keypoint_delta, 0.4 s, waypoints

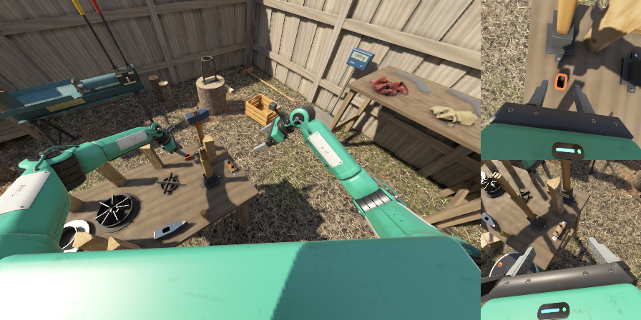R 91 518 500, -61 77 20, 32 0 95, 110. L -334 706 592, 37 91 19, 48 -1 -88, 52. Base. Camera 783, 0 80 60, 100 0 0

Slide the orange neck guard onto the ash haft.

R500500500500500500500500500 L516558504497501501497499501 B500500500
